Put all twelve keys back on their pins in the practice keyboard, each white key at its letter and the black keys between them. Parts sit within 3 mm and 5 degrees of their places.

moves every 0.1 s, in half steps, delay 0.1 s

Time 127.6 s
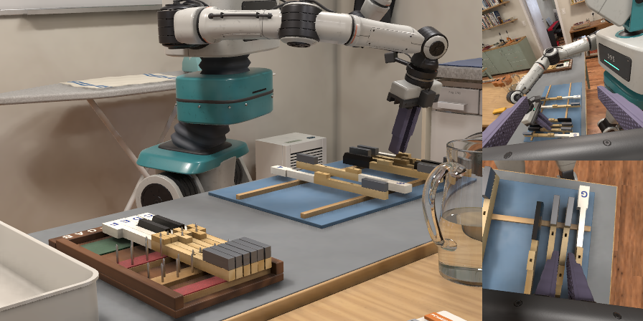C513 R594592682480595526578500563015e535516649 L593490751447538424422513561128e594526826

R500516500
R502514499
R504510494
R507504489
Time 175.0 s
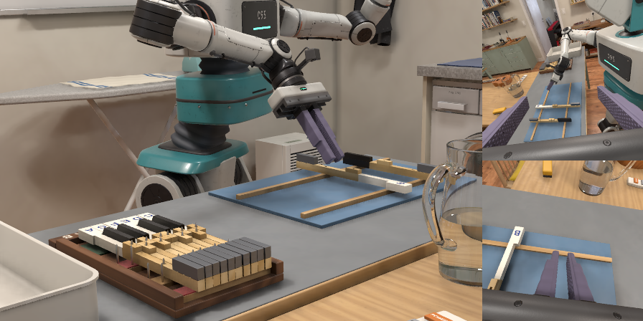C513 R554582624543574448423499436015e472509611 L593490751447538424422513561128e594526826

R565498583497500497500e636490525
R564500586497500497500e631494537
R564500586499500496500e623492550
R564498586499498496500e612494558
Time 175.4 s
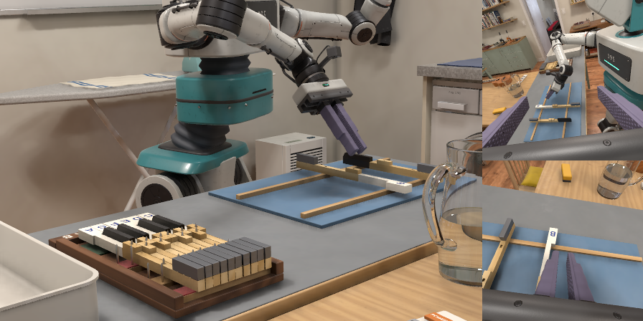C513 R568582642544572446423500436015e502508618 L593490751447538424422513561128e594526826

R564498586497498497500e603502566
R564504586497500497500e598510574
R560512581497500497500
R552516569
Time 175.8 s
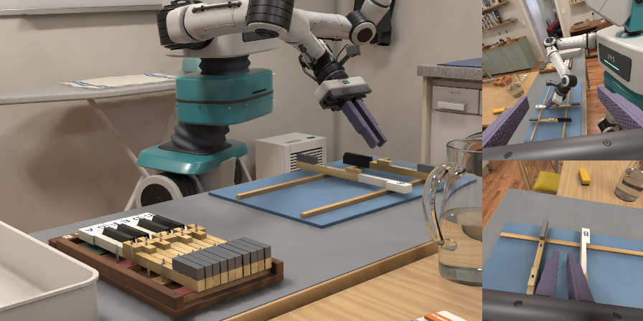C513 R582583661546569444423499436015e523510634 L593490751447538424422513561128e594526826

R533520546499498498500
R517520524
R507514508499498498500
hold
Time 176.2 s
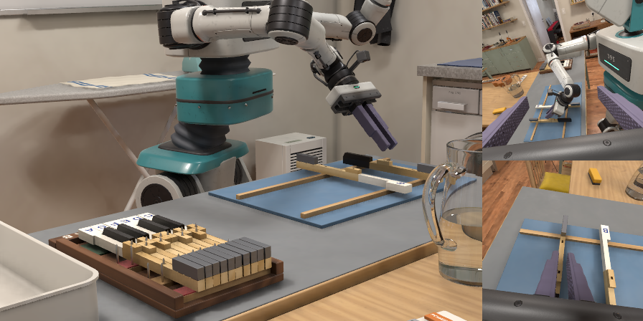C513 R587587667547568444423499436015e529513640 L593490751447538424422513561128e594526826

hold
hold
R500512500500500500513
R500526500
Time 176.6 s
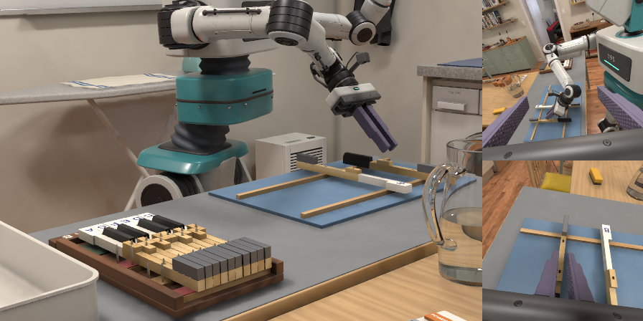C513 R587588667547568444424500436015e529514640 L593490751447538424422513561128e594526826

R500532500
R500530500
R500520500
hold
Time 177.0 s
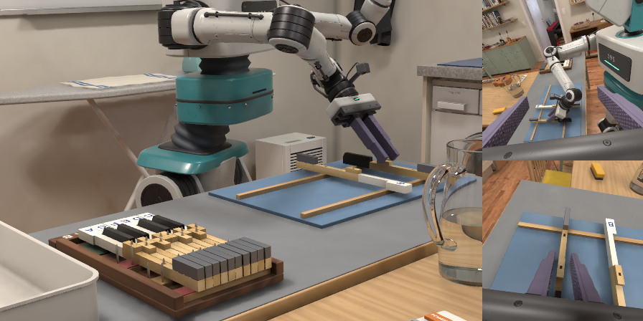C513 R587594667547568444424500436028e530518641 L593490751447538424422513561128e594526826

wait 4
R500500500500500500472
hold
hold
hold
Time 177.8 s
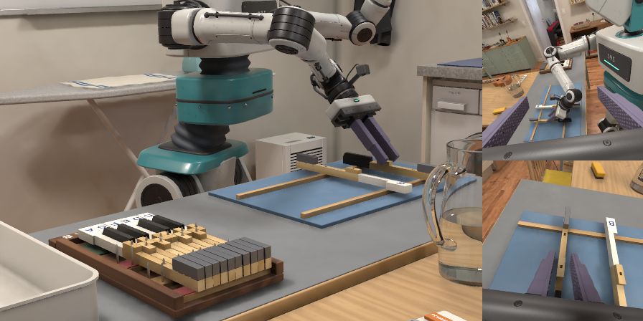C513 R587594667547568444424500436017e530518641 L593490751447538424422513561128e594526826

hold
hold
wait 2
R500486500
R500468500
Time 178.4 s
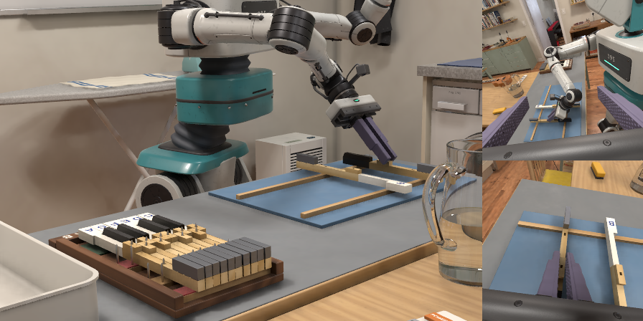C513 R587593667547568444424500435012e530517641 L593490751447538424422513561128e594526826

R499448496e493464492
R493434487e487454486
R477438464e466458463
R460456435e440466438
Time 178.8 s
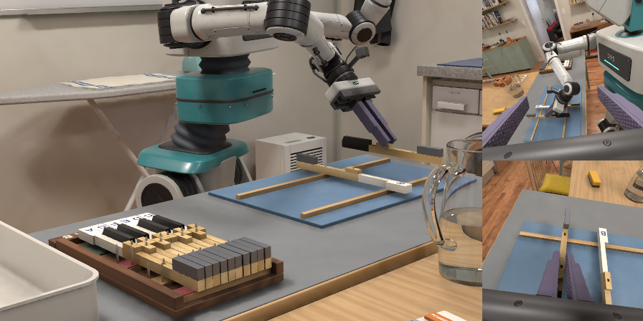C513 R585580664547568444424500435012e525509636 L593490751447538424422513561128e593526826

R449476416e422476430
R444488407e409484428
R442496406e400492431
R440500407e389496437
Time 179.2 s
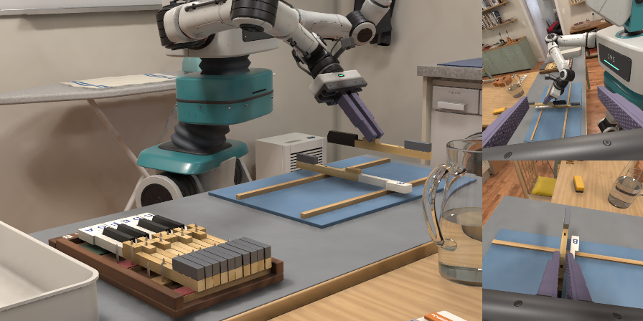C513 R573577644547568444424500435012e505505621 L593490751447538424422513561128e594526826

R440500407e382500448
R440500407e370506454
R439498405e364512469
R437500405
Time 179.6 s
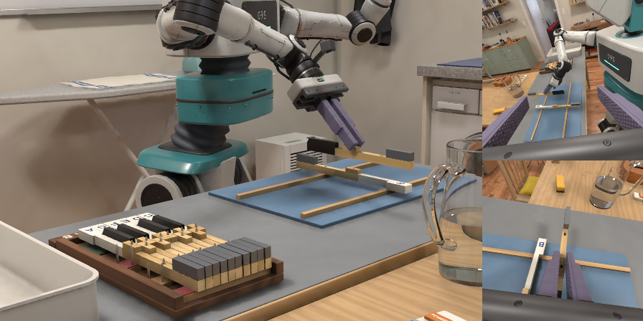C513 R559577624547568444424500435012e476506611 L593490751447538424422513561128e594526826

R438500407
R436498408499502498500
R434498409
R434500409
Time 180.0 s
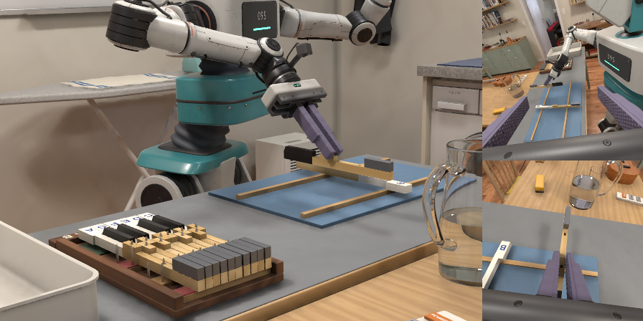C513 R545577604548568444424501435012e444515614 L593490751447538424422513561128e594526826

R434500409
R432500409
R430500410
R429498411
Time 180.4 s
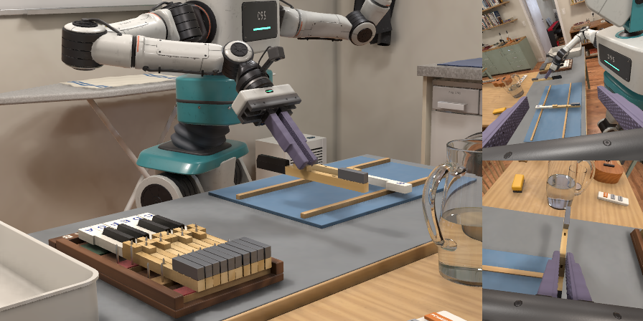C513 R529577584547568444424501436012e423523625 L593490751447538424422513561128e594526826

R429498412
R428500415e460512537
R428500415e465510533
R426498416e475504526
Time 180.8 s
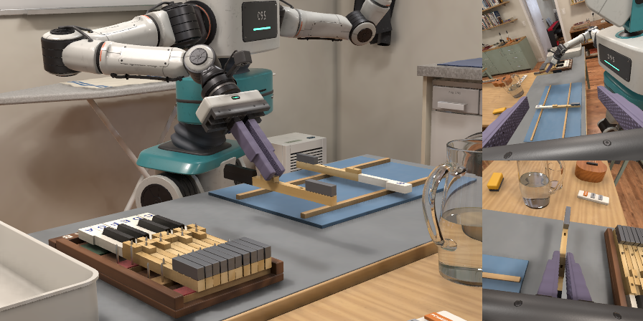C513 R513577565548568444423501436012e413526634 L593490751447538424422513561128e594526826

R423498419e483500519
R422500421e486502515
R422500421e491498510
R420500422e497500503
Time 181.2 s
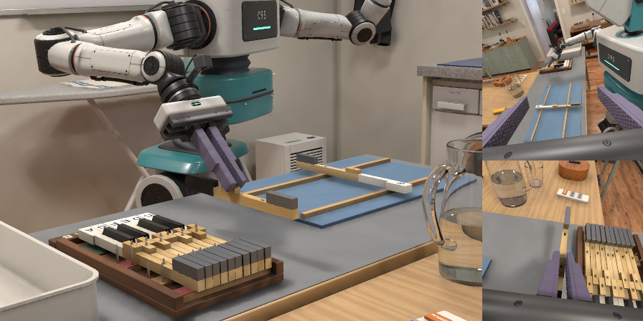C513 R496577548548568444423501436012e410526637 L593490751447538424422513561128e594526826

R420498422e503504497
R420498422e509504490
R420500422499502503500e517510483
R420504424
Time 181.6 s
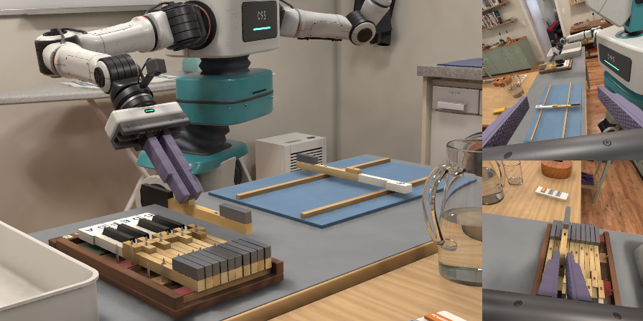C513 R478577531547568444423501436012e412527636 L593490751447538424422513561128e594526826

R426508428
R433512436
R454516454
R474518475
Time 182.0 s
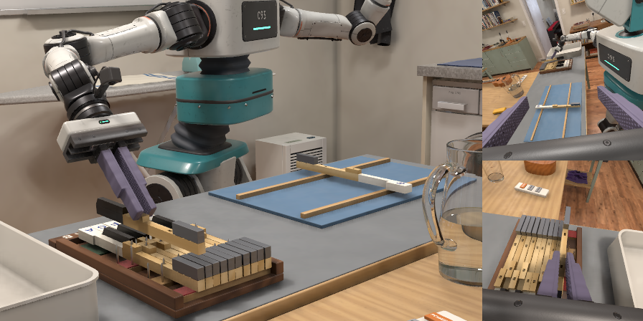C513 R464580518547568444423501436012e418528629 L593490750447538424422513561128e594526826

R488512491
hold
R500500500
hold
R500502500
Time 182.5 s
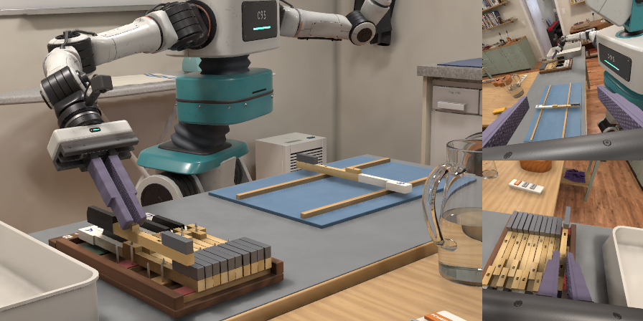C513 R463581517546568444423500436012e419528629 L593490751447538424422513561128e594526826

R500508500499498498500
R500514500
R500520500500498500500
R500524500
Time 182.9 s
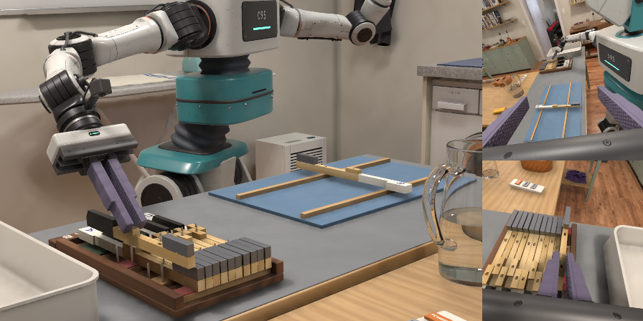C513 R463584517547568444424500436012e420528628 L593490751447538424422513561128e594526826

R502526499
R500528500
R498524501e504512499
R498520501e504512499
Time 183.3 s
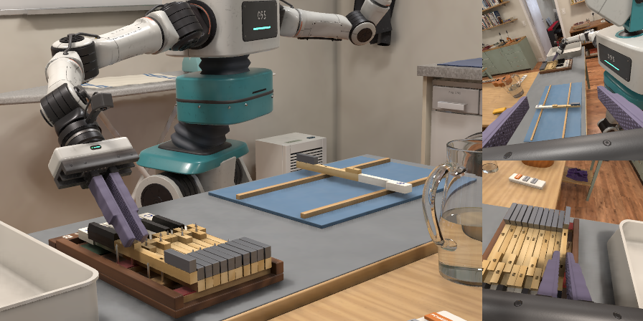C513 R463589517548568444424500435012e421530628 L593490751447538424422513561128e594526826

R498514501e502508499
hold
hold
hold
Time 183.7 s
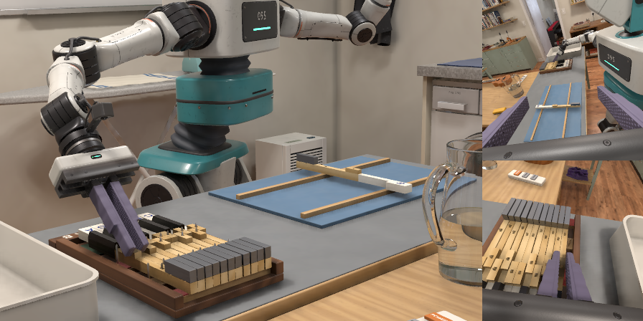C513 R463592517548568444424500435012e421531628 L593490751447538424422513561128e594526826

R498500501500500500510
R498500501500500500504
hold
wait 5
R502486499
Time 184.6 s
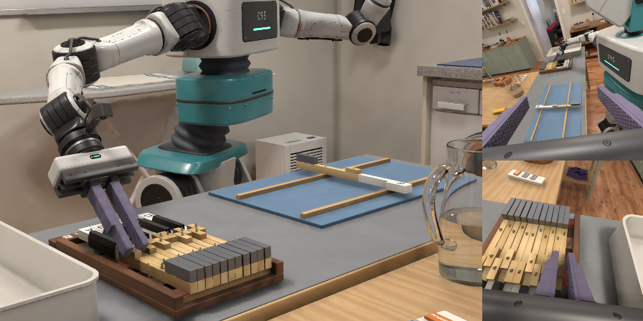C513 R462592517548568444424500435016e421531628 L593490751447538424422513561128e594526826

R503470501500498500500
R511452513501488502500
R525444529503478501500
R547454556503468501500
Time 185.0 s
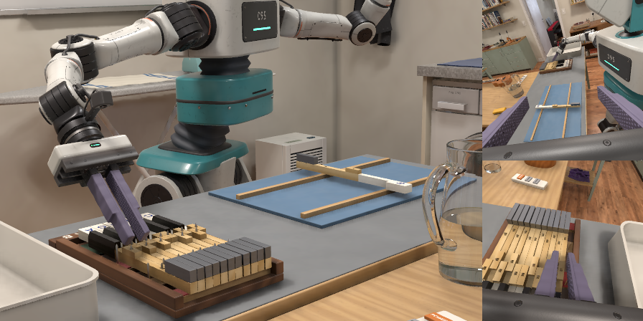C513 R464584519550569448428500431016e420529628 L593490751447538424422513561128e594526826

R563470578501460502500e482506515
R569484588501454502500e488512513
R575494593503452501500e496510506
R575500594503448501500e502504499
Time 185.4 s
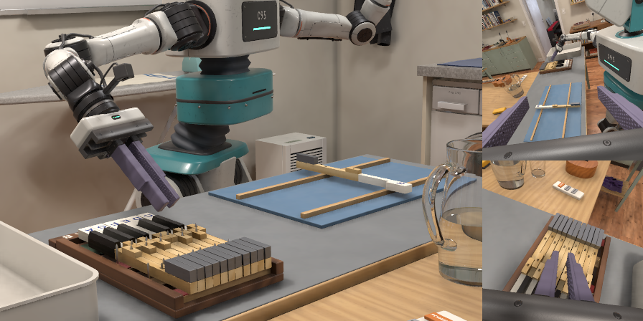C513 R478578536563570466452500412016e417530631 L593490751447538424422513561128e594526826

R573502595503444503500e510496492
R571502594501444504500e517496483
R569500595501442504500
R567500595501440504500
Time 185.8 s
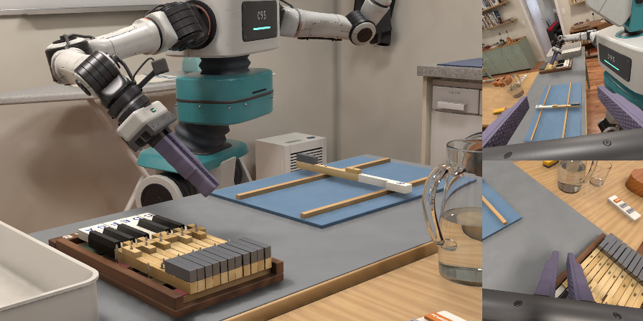C513 R494578556569572494491500400016e419529629 L593490751447538424422513561128e594526826

R565500596501438504500
R565502594501438504500
R562502593499436503500
R560500591499436503500
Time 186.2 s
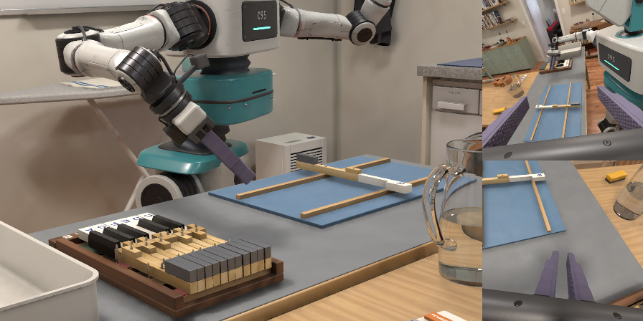C513 R509579577562574525538500407016e428522621 L593490751447538424422513561128e594526826

R560500591499436503500
R559502590497436503500
R556502588497436503500
R556500588497436503500
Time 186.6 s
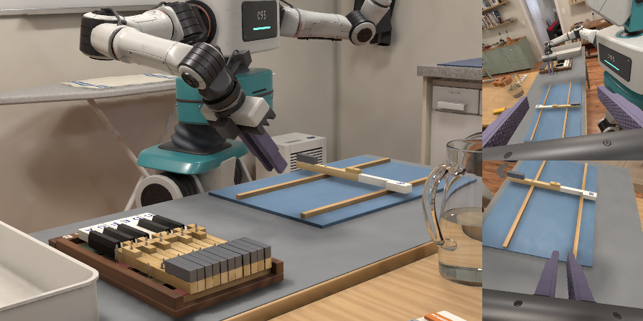C513 R523579596541576550577500436016e444514614 L593490751447538424422513561128e594526826

R558500586496438501500
R557500584496440501500
R556500582496440501500
R558500581496442499500
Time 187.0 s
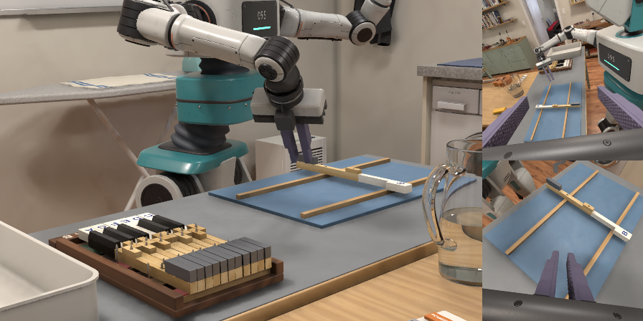C513 R537579617509579561599500485016e466509611 L593490751447538424422513561128e594526826

R558500581497444499500
R557500580497446499500
R559500579496448499500
R561504578496452499500e611494538
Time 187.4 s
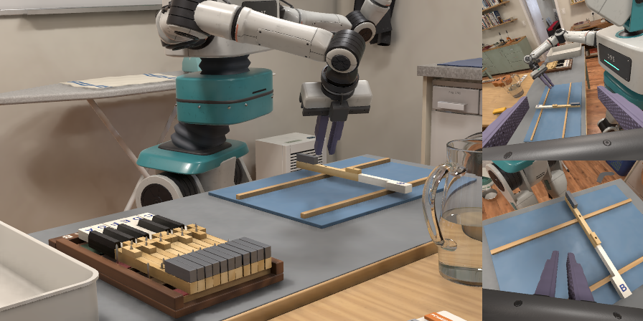C513 R550579635484580557596500527016e490507614 L593490751447538424422513561128e594526826

R561510578497454499500e606496548
R554520570499458498500e601508552
R546532558499462498500
R529534534497472499500
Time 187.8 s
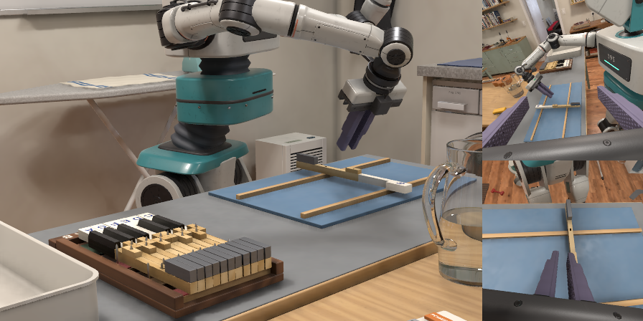C513 R561582649468581549584501554016e513509625 L593490751447538424422513561128e594526826

R513530514497482497500
R503518503499492498500
hold
hold
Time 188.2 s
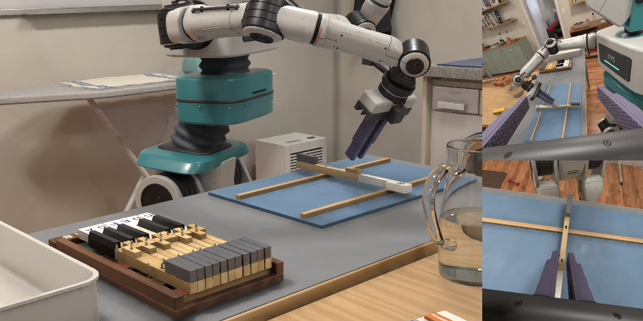C513 R564588652463582544577501564016e517511628 L593490751447538424422513561128e594526826

hold
R499512498499500498512
R499526498
R500534500
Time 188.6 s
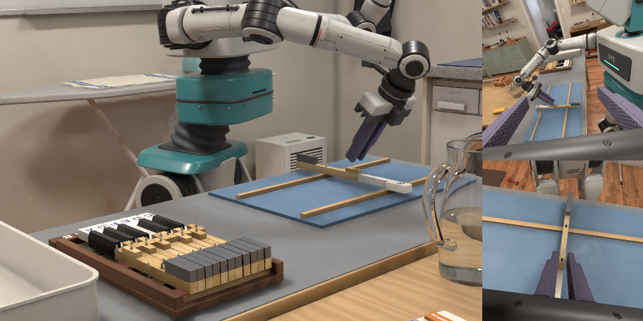C513 R564590652464582544577500564016e517512628 L593490751447538424422513561128e594526826

R502530499
R502518499
hold
hold
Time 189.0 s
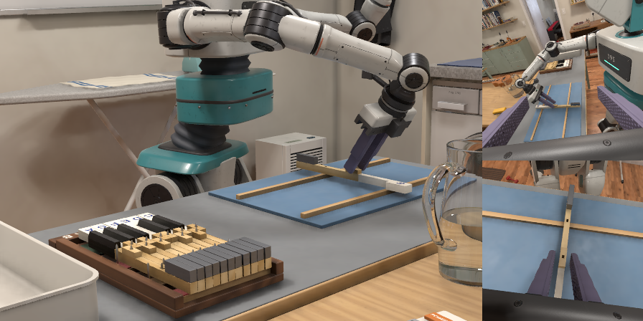C513 R564594652464582544577500564028e518515628 L593490751447538424422513561128e594526826

hold
hold
hold
R500500500500500500472
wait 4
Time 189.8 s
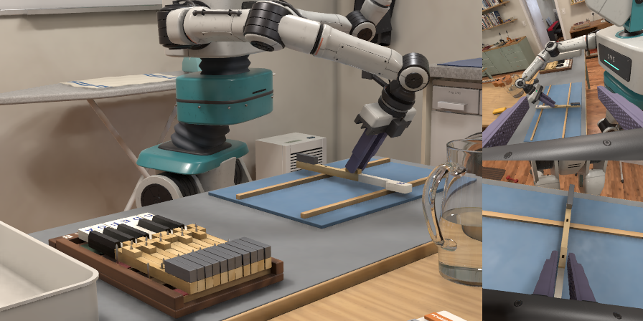C513 R564594652464582544577500564012e518515628 L593490751447538424422513561128e594526826

hold
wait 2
R500486500
R500468500
R500440500500502500500
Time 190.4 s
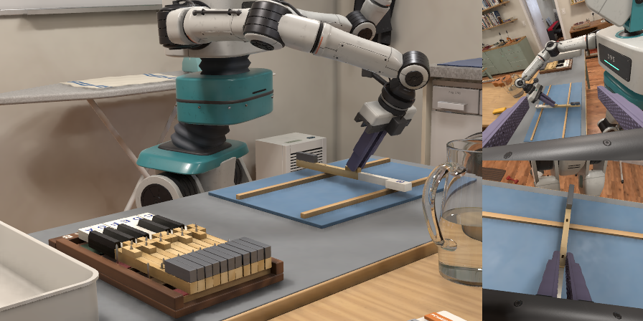C513 R564591652464582544577500564012e517513628 L593490751447538424422513561128e594526826

R494420496501508502500
R482418479500520500500e454450472
R465430461500532500500
R449452444503540501500
